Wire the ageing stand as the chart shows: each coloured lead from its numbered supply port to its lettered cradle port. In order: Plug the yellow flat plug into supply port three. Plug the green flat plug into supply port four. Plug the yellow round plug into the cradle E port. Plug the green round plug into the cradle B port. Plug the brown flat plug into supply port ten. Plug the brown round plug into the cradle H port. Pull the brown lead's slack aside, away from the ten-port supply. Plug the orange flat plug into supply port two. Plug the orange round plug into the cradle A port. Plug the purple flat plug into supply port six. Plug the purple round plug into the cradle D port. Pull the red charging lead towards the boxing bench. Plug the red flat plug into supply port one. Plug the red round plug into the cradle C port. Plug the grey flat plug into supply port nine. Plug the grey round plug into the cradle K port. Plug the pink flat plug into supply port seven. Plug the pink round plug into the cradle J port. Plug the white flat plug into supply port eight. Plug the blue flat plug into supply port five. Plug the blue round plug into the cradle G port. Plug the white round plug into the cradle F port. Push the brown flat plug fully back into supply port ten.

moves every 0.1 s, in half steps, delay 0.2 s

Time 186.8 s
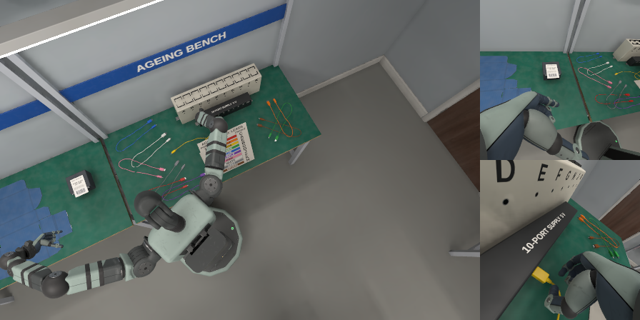C573 R470914447476596514591517538010t514523591i514556592m505537563r492534556e481814394 L298843264580560510550445433060t512511603i513412604m505463562r492466555e341778222

R475416474498440515500
R472422477496438514500
R470428481496438514500
R470432481495440515500
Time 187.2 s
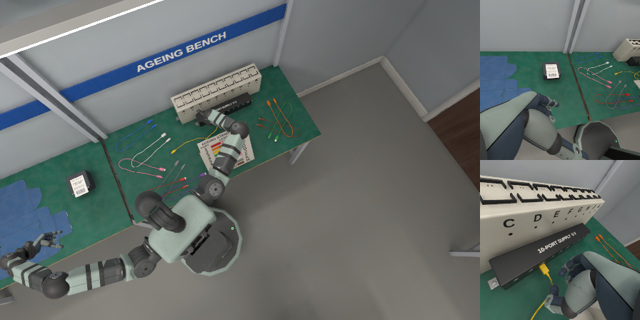C573 R465894441463593500565526571010t514523591i514556592m505537563r492534556e506806387 L298843263579560510550445433060t512511603i513412604m505463562r492466555e341778222

R470434481493440514500
R472434480492438512500
R472436480491438511500
R469438480489438509500
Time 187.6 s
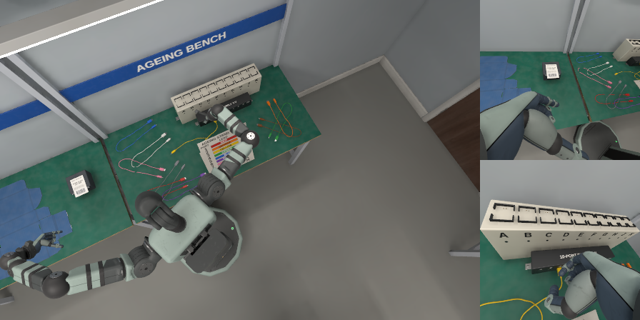C573 R457879436458588477523535591010t514523591i514556592m505537563r492534556e519816380 L298843264579560510550445433060t512511603i513412604m505463562r492466555e341779222

R469438480488438508500
R469438480487440506500
R467440481487440503500
R466440479487440503500
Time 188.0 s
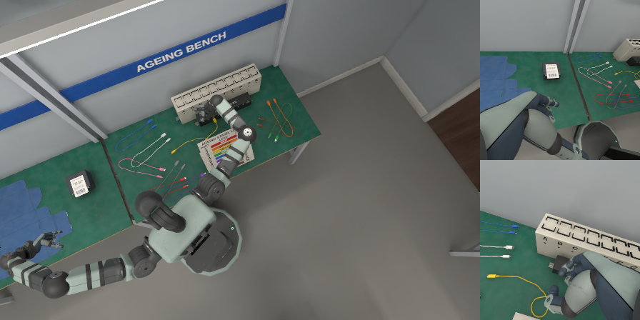C573 R451866431470582451477543587010t514523591i514556592m505537563r492534556e515808382 L298843264579560510550445433060t512511603i513412604m505463562r492466555e341779222

R466440477486440502500
R466442477486442502500
R466444477487448501500
R472454480492460499500
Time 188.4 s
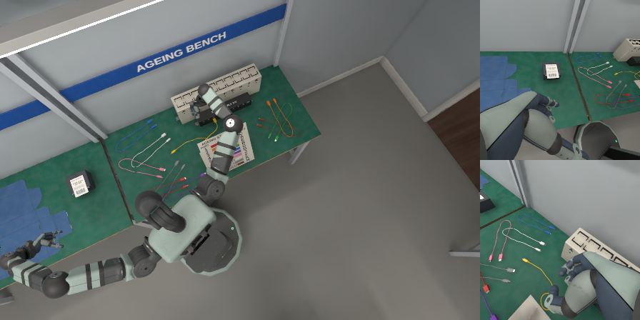C573 R444852427495576435441551563010t514523591i514556592m505537563r492534556e499791387 L298843264579560510550445433060t512511603i513412604m505463562r492466555e341778222

R480466486494472500500
R492482491494486500500
R502494496497496500500
hold
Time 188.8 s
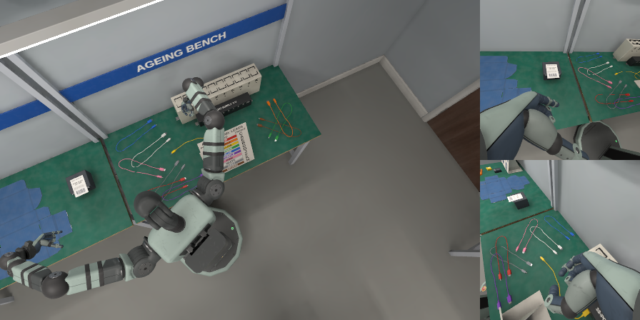C573 R438843423514571431427555542010t514523591i514556592m505537563r492534556e478782387 L298843263580560510550445433060t512511603i513412604m505463562r492466555e341778222

hold
hold
hold
B500499500
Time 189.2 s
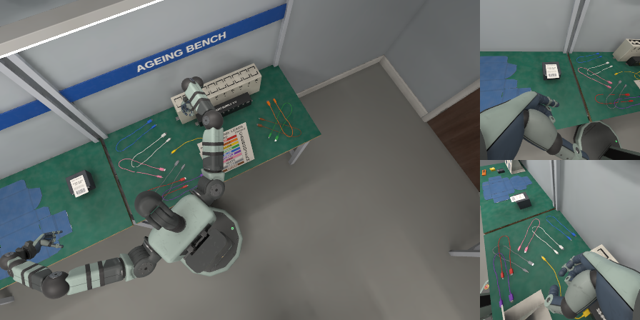C573 R439843423515571431427555541010t514523591i514556592m505537563r492534556e476781387 L298843264579560510550445433060t512511603i513412604m505463562r492466555e341778222

B498494498
B494485495
B490475492
R514502504 B487466490
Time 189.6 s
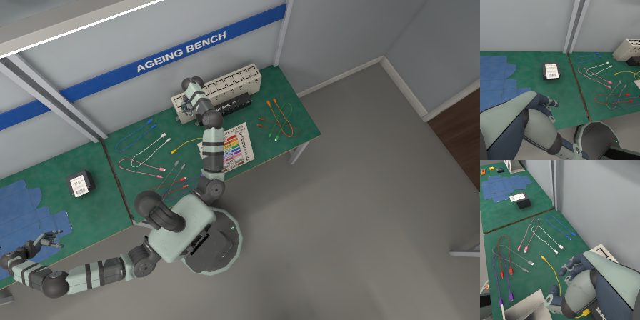C573 R441843424515571431428555541010t514523591i514556592m505537563r492534556e480781389 L299844265580559510549445432060t512511603i513412604m505463562r492466555e344778224

B484458487
B481452485
B478446483
B477442482
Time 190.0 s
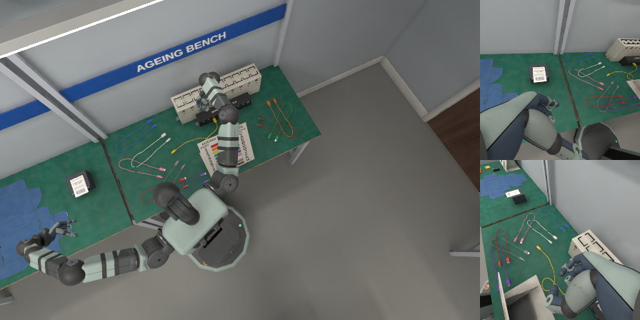C573 R466843434511571430429555544010t514523591i514556592m505537563r492534556e502781396 L318843281580560507547445431060t512511603i513412604m505463562r492466555e359778237

B476440481
B475439481
B476439481
B477441482
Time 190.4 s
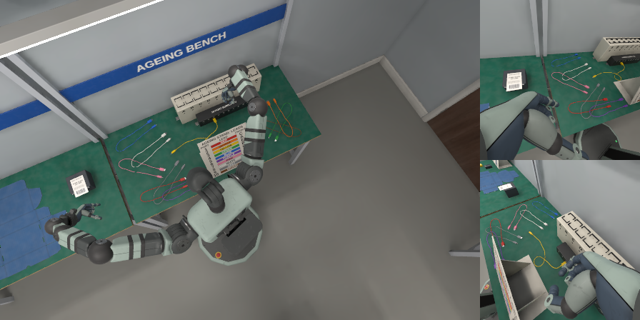C573 R501843445507571430432555548010t514523591i514556592m505537563r492534556e535781406 L344843301580560502543445428060t512511603i513412604m505463562r492466555e383778255

B478445483
B480449484
B482455485
B485462488
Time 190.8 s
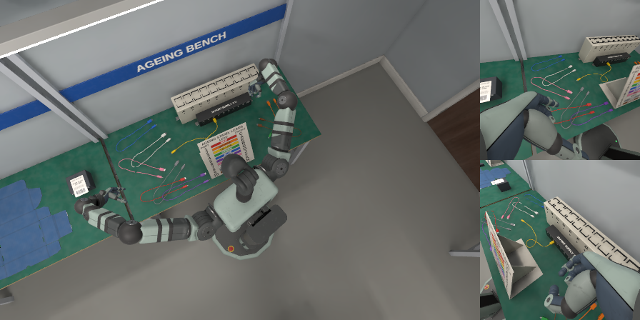C573 R531844454504571429434555551010t514523591i514556592m505537563r492534556e559781412 L368843317580560498539445426060t512511603i513412604m505463562r492466555e401778267

B488471491
B492480494
B496489496
hold
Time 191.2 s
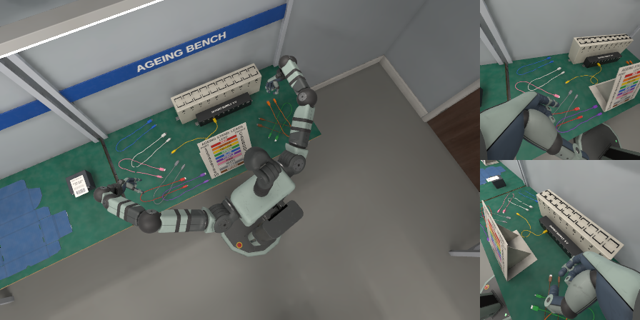C573 R554843459501571429436555554010t514523591i514556592m505537563r492534556e583781416 L386843328580560495537445425060t512511603i513412604m505463562r492466555e420779279

hold
hold
hold
hold
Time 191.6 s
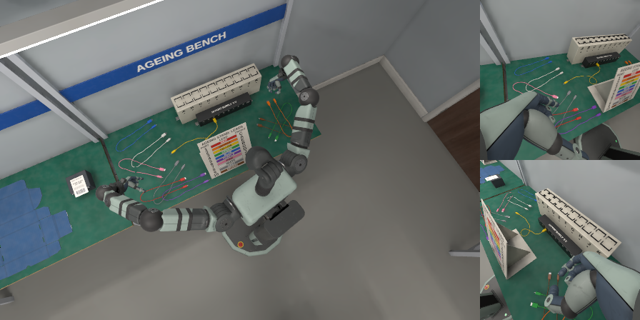C573 R553843459501571429436555554010t514523591i514556592m505537563r492534556e584781416 L385844328580560495536445425060t512511603i513412604m505463562r492466555e420779280

hold
hold
hold
hold
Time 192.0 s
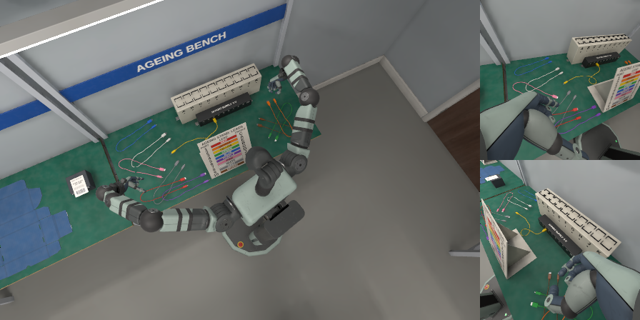C573 R554843459501571429436555554010t514523591i514556592m505537563r492534556e585781416 L386843328580560495536445425060t512511603i513412604m505463562r492466555e420778279

hold
hold
hold
hold
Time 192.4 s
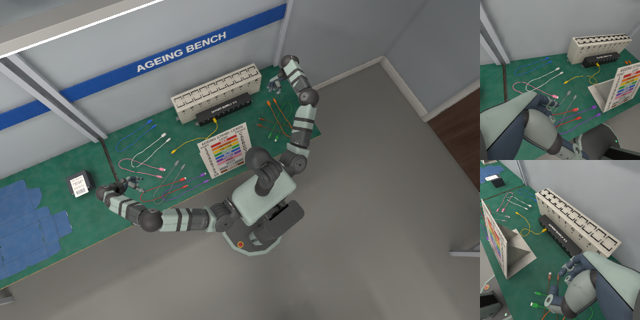C573 R554843459501571429436555554010t514523591i514556592m505537563r492534556e584781416 L386843328580560495536445425060t512511603i513412604m505463562r492466555e421778280

hold
hold
hold
hold
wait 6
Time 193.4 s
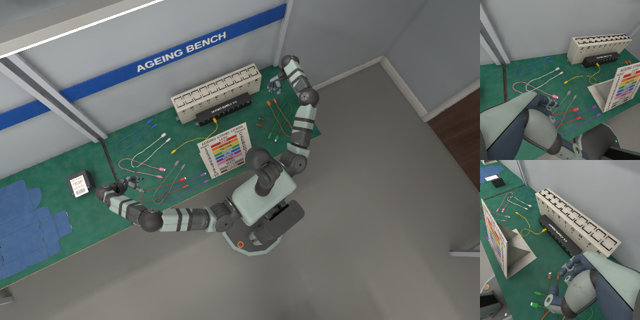C573 R554843459501571429436555554010t514523591i514556592m505537563r492534556e584781416 L386843328580560495536445425060t512511603i513412604m505463562r492466555e420778279

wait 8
R509522489506498502500
R517548478515494504500
R525570468521490506500
R527584465525488510500
R528594464527486511500
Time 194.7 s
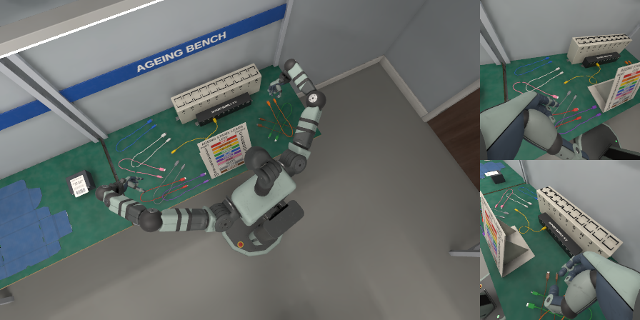C573 R557853455502577436432548556010t514523591i514556592m505537563r492534556e599787414 L386843328580560495536445425060t512511603i513412604m505463562r492466555e421778279

R527598462529486512500
R523600460527486514500
R523600460525486514500
R528600461525486514500
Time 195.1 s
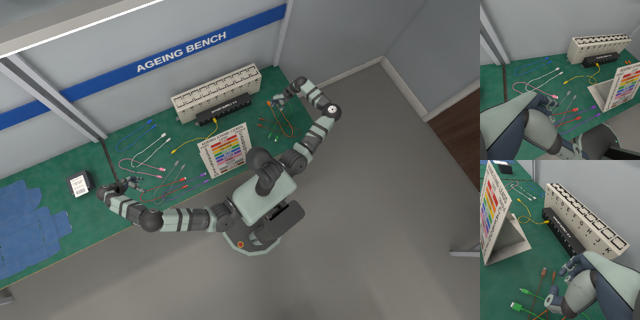C573 R563876447500588453422530556010t514523591i514556592m505537563r492534556e620806405 L386843328580560495536445425060t512511603i513412604m505463562r492466555e420778280

R528602461525484514500
R528604461522484514500
R527602462519486512500
R522596469514490511500
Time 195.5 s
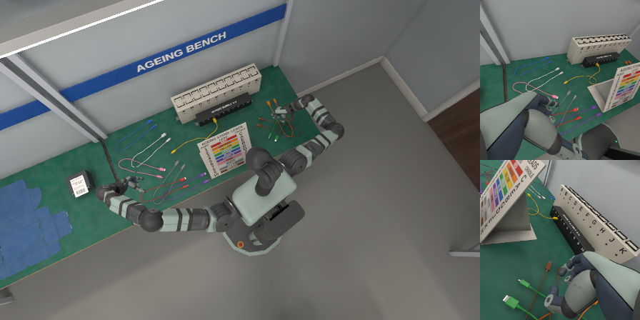C573 R568899439495595469414511549010t514523591i514556592m505537563r492534556e629831392 L386843328580560495536445425060t512511603i513412604m505463562r492466555e420778280

R517586475513492510500
R512568481508494506500
R507546488505496504500
R502524494
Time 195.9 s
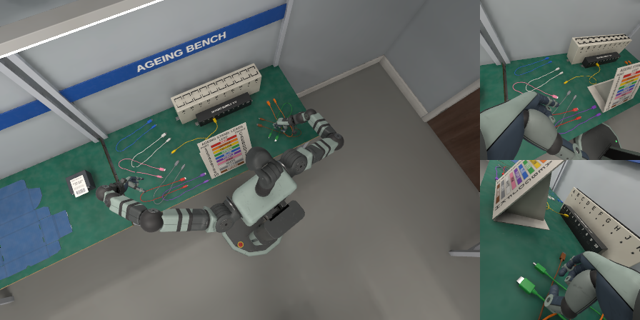C573 R572916434490597477410502544010t514523591i514556592m505537563r492534556e630838386 L386843328580560495536445425060t512511603i513412604m505463562r492466555e420779280

hold
R501498498
hold
hold
hold
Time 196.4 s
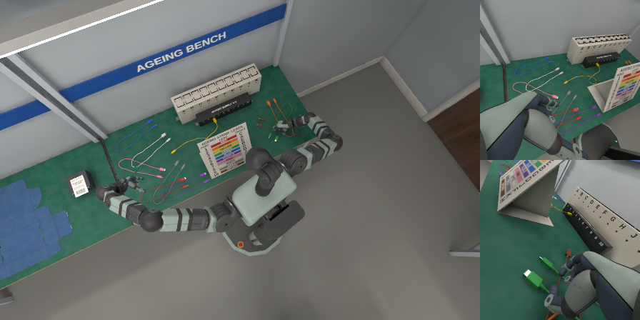C573 R572921434489597478410500543010t514523591i514556592m505537563r492534556e630840385 L386843328580560495536445425060t512511603i513412604m505463562r492466555e420779280

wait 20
R498520493t500501500i500499500
R491540488t500502500i500498500
R492542491t500503499i500497499m500500499r500500499
R496536495t500501500i500499500r499500500e484528501
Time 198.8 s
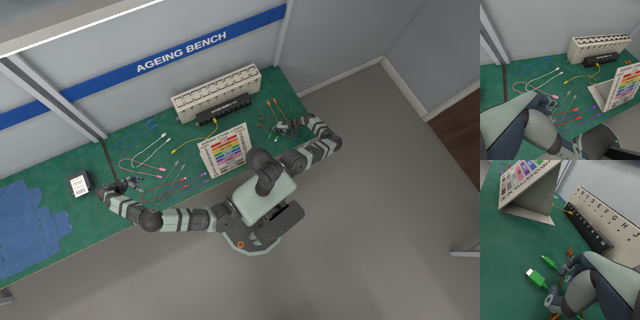C573 R571925432490597478410500543009t514524591i515555592m505537563r492534556e628842386 L386843328580560495536445425060t512511603i513412604m505463562r492466555e420779280

R500520497t500500499i500499499r499500500e490522497
Rt501503498i501496498m500500499r500500499e496508499
R501500498500500500500t500501500i500499500m500500501r501500500
Rt500501500i500498500m499500500
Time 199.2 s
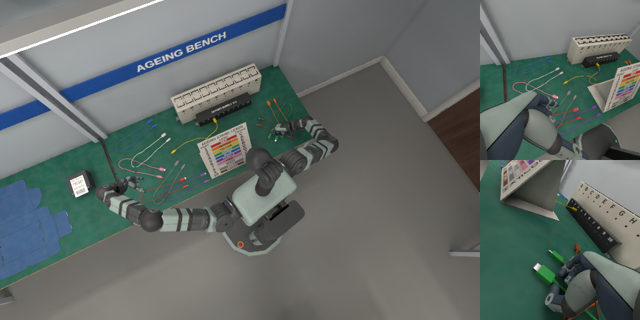C573 R571930432489597478410500543007t514525590i515554591m505537562r491534555e626846385 L386843329580560495536445425060t512511603i513412604m505463562r492466555e420779280

Rt500499501i500501501m500500501
R501498498t500503501i500497501
Ri500496501
Rt500504500
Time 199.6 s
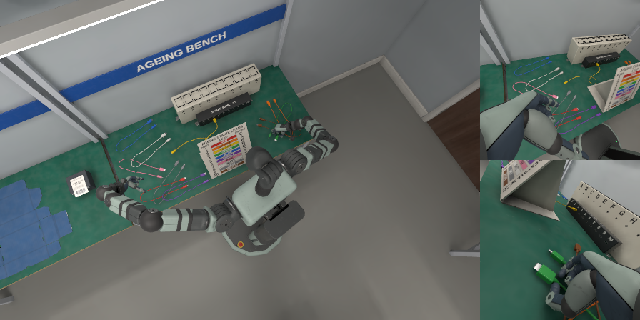C573 R571931432489597478410500543005t515526590i515552591m505537562r492534555e626846386 L386843328580560495536445425060t512511603i513412604m505463562r492466555e420778280

Rt500504500i501495500
Ri501495500
Rt500503500i501495500
Rt500501499i500497499
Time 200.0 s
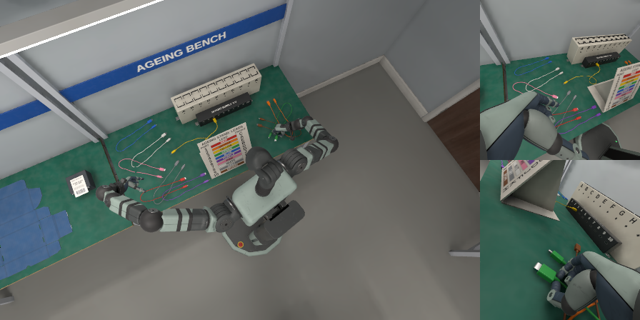C573 R571931432490597478410500543000t515530591i516547592m505537562r492534555e626846385 L386843328580560495536445425060t512511603i513412604m505463562r492466555e420778280

Rt501506497i501494496m500500498r500500498
Rt501510494i502490493m500500497
Rr500500497
Rt501510495m500500497
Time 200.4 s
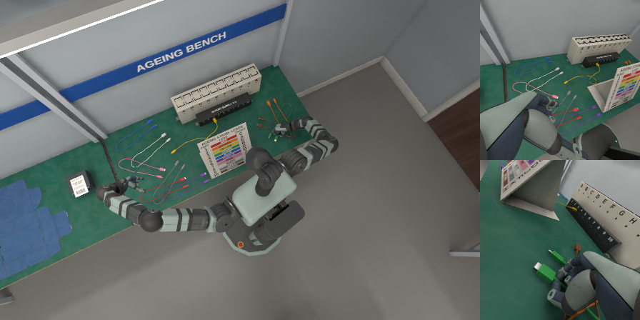C573 R571930432490597478410500543000t515531590i516545592m506537561r492534554e626846386 L386843328580560495536445425060t512511603i513412604m505463562r492466555e420778280

Rm500500497r500500498
Rr500500498
Rm500500497r500500498
hold
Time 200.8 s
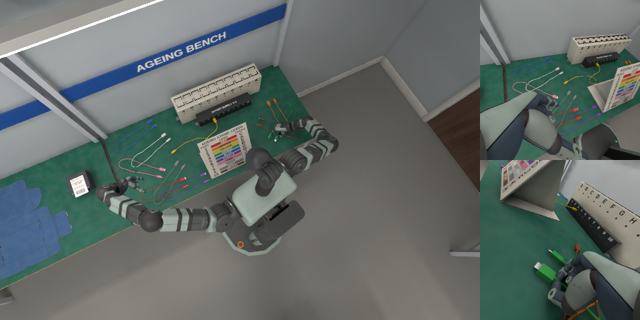C573 R571931432489597478410500543000t515532590i516545591m506537557r492534551e626846386 L386843328580560495536445425060t512511603i513412604m505463562r492466555e420778280

Rm500500498r500500498
Rm500500498r500500498
hold
hold
Rm500501499r499501499
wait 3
R501482498r500501499
R501466498
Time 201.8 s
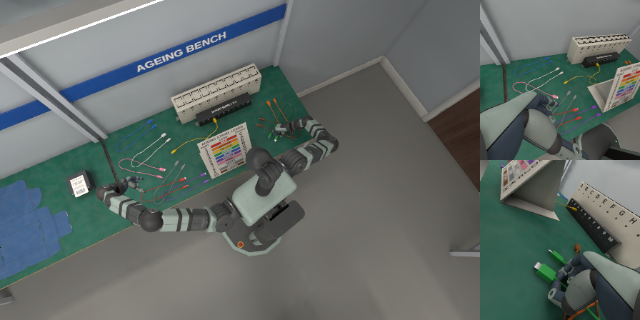C573 R571931432489597478410500543000t515532590i516545591m506538553r491535548e626846386 L386843328580560495536445425060t512511603i513412604m505463562r492466555e420778280

R504452498
R505444496
R505448496
R504460498
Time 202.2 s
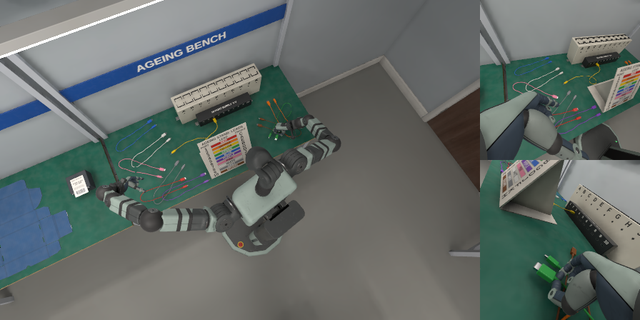C573 R571924432489597478410500543000t515532590i516545591m506538553r491536547e629842385 L386843329580560495536445425060t512511603i513412604m505463562r492466555e420778280

R503478500e503496500
Re500504500
hold
hold
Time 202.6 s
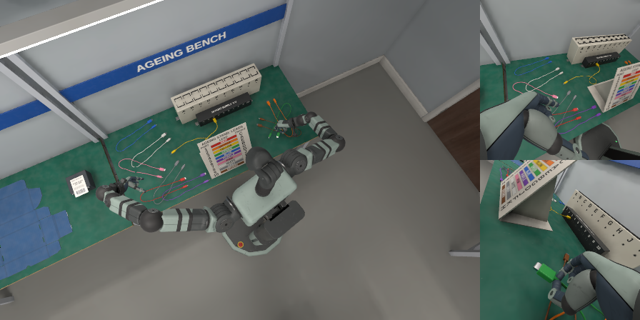C573 R572916432489597478410500543000t515532590i516545591m506538553r491536547e632838384 L386843328580560495536445425060t512511603i513412604m505463562r492466555e420778280

hold
hold
B502502500
B508508500
B517518501
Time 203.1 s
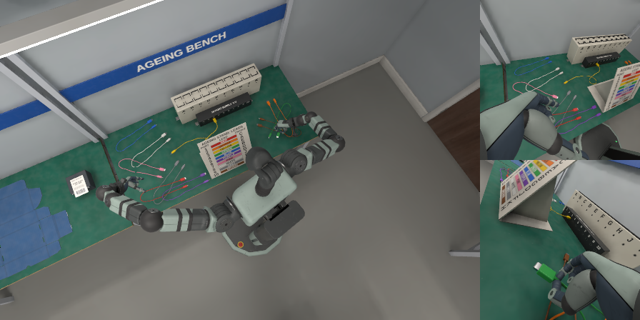C573 R572916432489597478410500543000t515532590i516545591m506538553r491536547e631838384 L386843328580560495536445425060t512511603i513412604m505463562r492466555e420779280

B526528501
B534536501
B538541501
B539542502
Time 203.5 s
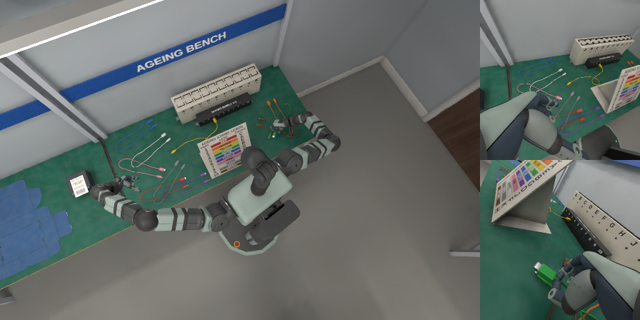C573 R563916433489597478410499543000t515532590i516545591m506538553r491536547e621838385 L378842329580560495537445425060t512511603i513412604m505463562r492466555e410779281

B537539502
B533534501
B525527501
B516517501
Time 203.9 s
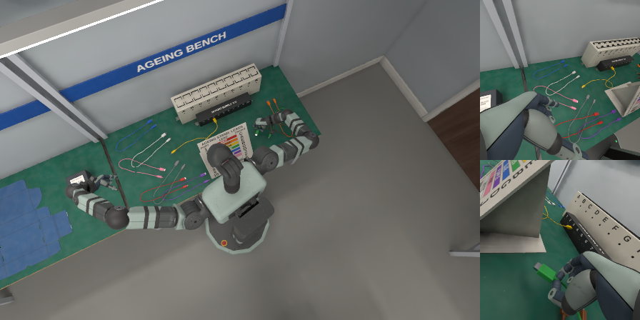C573 R532916436490597478409500542000t515532590i516545591m506538553r491536547e591838388 L347844331580559496537445425060t512511603i513412604m505463562r492466555e381779283

B507507500
hold
hold
hold
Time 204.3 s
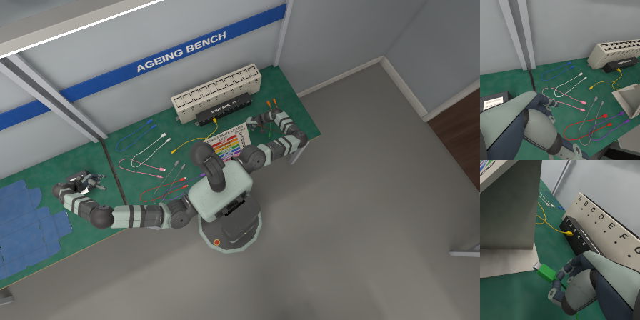C573 R524915436490597478409500542000t515532590i516545591m506538553r491536547e585838389 L338844331580559496537445425060t512511603i513412604m505463562r492466555e375778283

hold
hold
hold
hold
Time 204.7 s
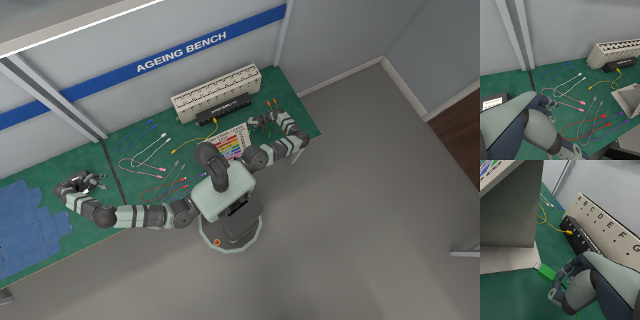C573 R525916436489597478409500542000t515532590i516545591m506538553r491536547e585838389 L341843332580560496537445425060t512511603i513412604m505463562r492466555e375779283

hold
hold
hold
hold
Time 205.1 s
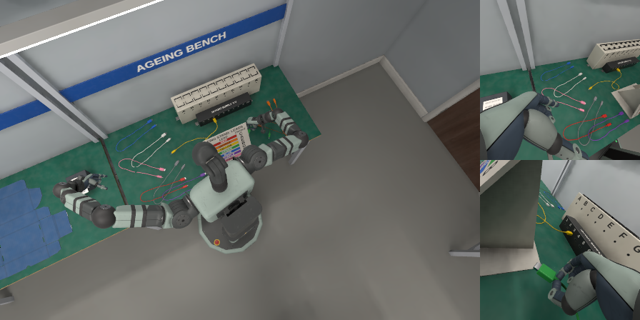C573 R525916436490597478409500542000t515532590i516545591m506538553r491536547e585838389 L340843332580560496537445425060t512511603i513412604m505463562r492466555e375779283

hold
hold
hold
hold
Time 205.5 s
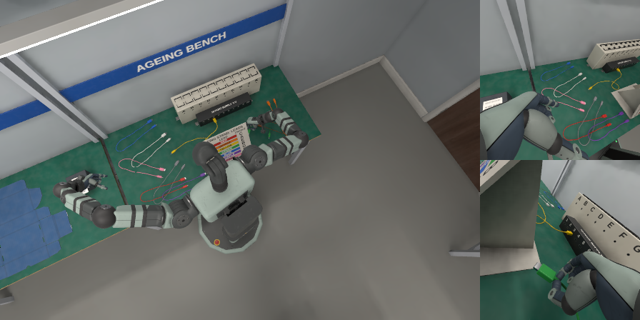C573 R525916437490597478409500542000t515532590i516545591m506538553r491536547e585838389 L340843332580560496537445425060t512511603i513412604m505463562r492466555e375779283

hold
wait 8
R502474517500502500500
R504448537500506500500
R506430551500514500500
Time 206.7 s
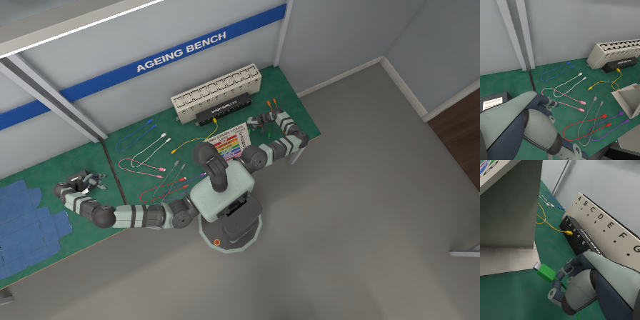C573 R525915437490597478410500543000t515532590i516545591m506538553r491536547e585838389 L340843332580560496537445425060t512511603i513412604m505463562r492466555e375779283

R506416563500522500500
R507410569500536500500e497492510
R505412568502548501500
R503424558503558500500
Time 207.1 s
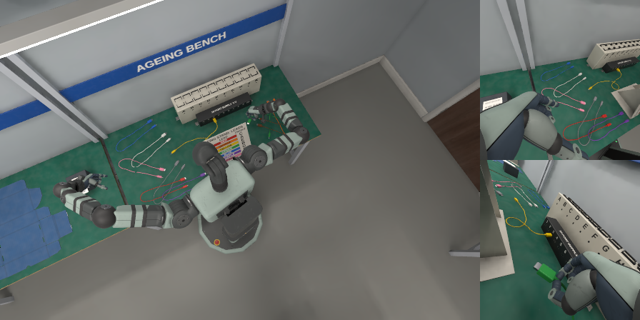C573 R525899450487597480416500555000t515532590i516545591m506538553r491536547e585833392 L340843332580560496537445425060t512511603i513412604m505463562r492466555e375779283

R501438547503564500500
R499454537502564501500
R496466530500564500500
R494476523501564498500e494492513
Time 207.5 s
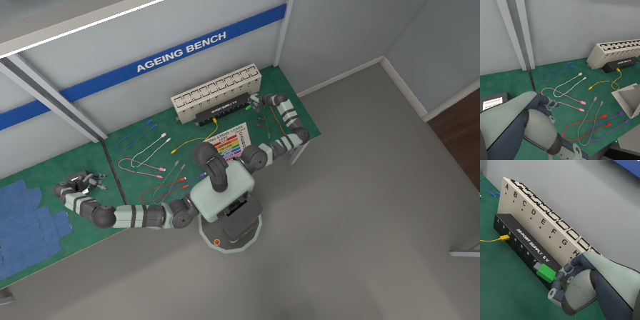C573 R525883464479597491454498589000t515532590i516545591m506538553r491536547e585834392 L340843332580560496537445425060t512511603i513412604m505463562r492466555e375779283

R489484517501566498500e491484524
R486490512501566498500
R482496506501564498500
R482504501501560498500
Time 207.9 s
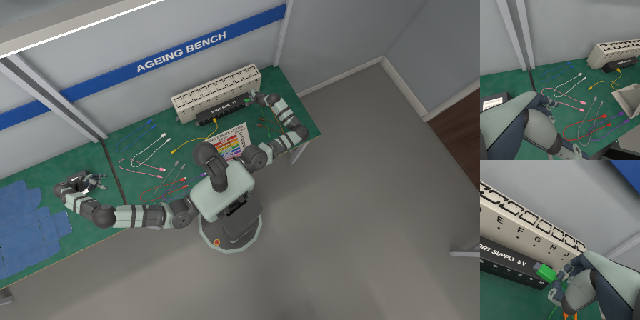C573 R523879469478598501497498600000t515532590i516545591m506538553r491536547e584832395 L340843332580560496537445425060t512511603i513412604m505463562r492466555e375779283

R482508496501558498500
R481514492500556500500e389370586
R474520487500554500500
R466528481500556500500
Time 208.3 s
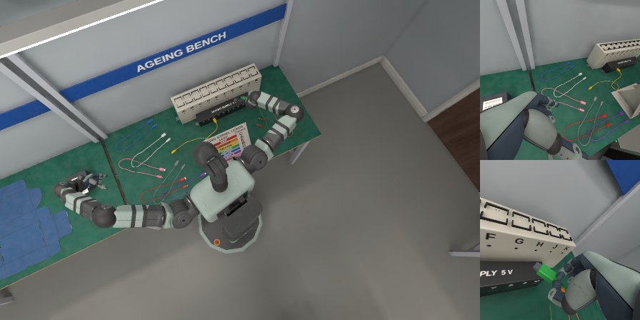C573 R520880470483598512541496591000t515532590i516545591m506538553r491536547e573808410 L340843332580560496537445425060t512511603i513412604m505463562r492466555e375779283

R455542472500560500500e319472558
R444558461498560499500e305496540
R436568452500552497500e308518517
R431576445501542498500e321534494
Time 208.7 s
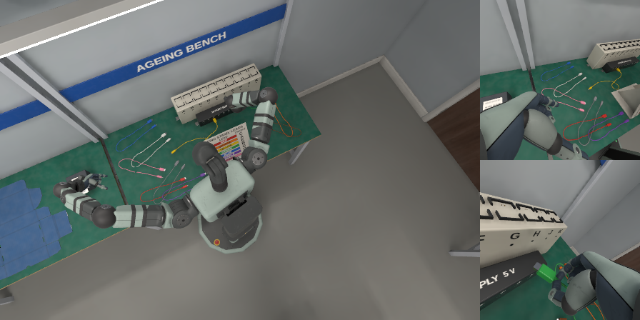C573 R510891464492598518579496562000t515532590i516545591m506538553r491536547e529795427 L340843332580560496537445425060t512511603i513412604m505463562r492466555e375779283

R432580441500528500500e354554482
R436580442500518500500e381564473
R439576444499512502500e405564468
R444568451499508502500
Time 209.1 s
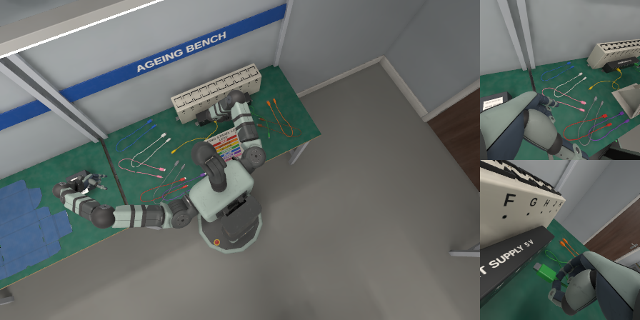C573 R495909451498598520591494541000t515532590i516545591m506538553r491536547e496806424 L339843331580560496537445425060t512511603i513412604m505463562r492466555e375778283

R457554461500506500500
R470538471500504500500
R487520484
hold
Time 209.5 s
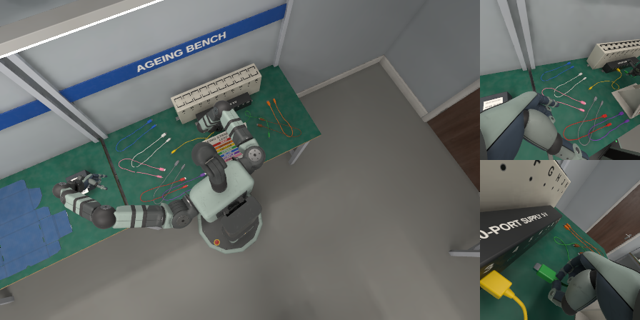C573 R485920443498598520593494537000t515532590i516545591m506538553r491536547e485816419 L339843331580560496537445425060t512511603i513412604m505463562r492466555e375779283

hold
hold
hold
hold
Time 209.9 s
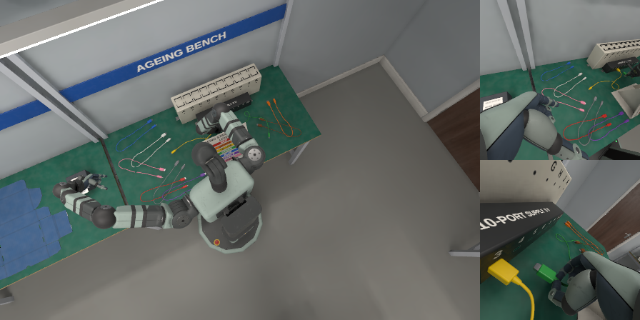C573 R484922442498598520593494537000t515532590i516545591m506538553r491536547e483819418 L340843331580560496537445425060t512511603i513412604m505463562r492466555e375779283

hold
R503498502
hold
R503500500
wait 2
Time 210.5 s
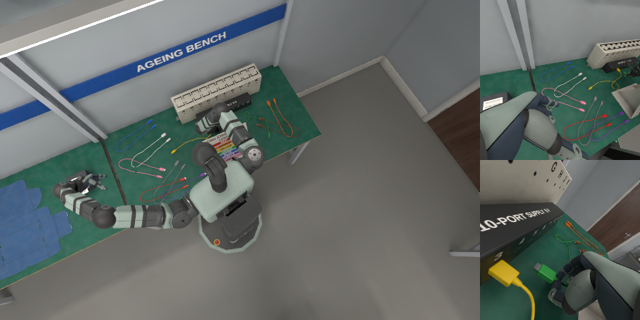C573 R484922442498598520593494537000t515532590i516545591m506538553r491536547e483818418 L340843331580560496537445425060t512511603i513412604m505463562r492466555e375779283

hold
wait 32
R498498509503502502500
R495498516508504503500
R492500519509504502500
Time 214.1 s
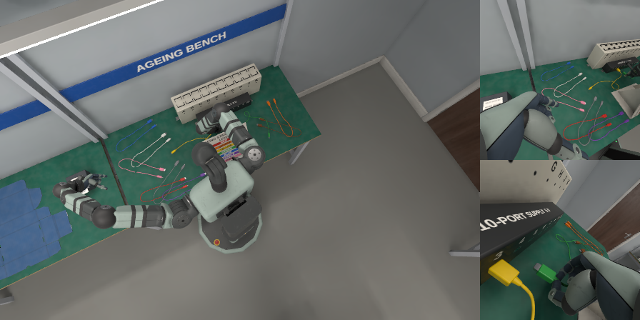C573 R484922442498598520593494537000t515532590i516545591m506538553r491536547e483819418 L340843331580560496537445425060t512511603i513412604m505463562r492466555e375779283

R492500519509502502500
R492500519506502502500
R494500518
R499498512502500501500
